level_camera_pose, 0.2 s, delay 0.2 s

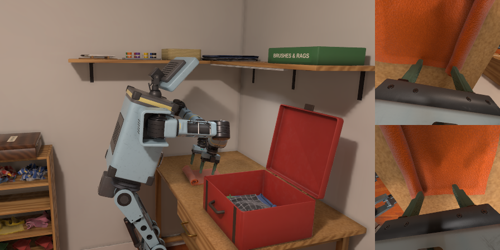R 132 704 1916, -21 98 -7, 94 22 26, 71. L 77 707 2089, -22 97 -6, -94 -23 -26, 71. Base. Camera 767, 0 21 98, 100 -2 0
R533676729479598493594522526071 L519677772478597494406477474071 B500500500

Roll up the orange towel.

R530674728502600500596498526082 L516675771501600500404501473082
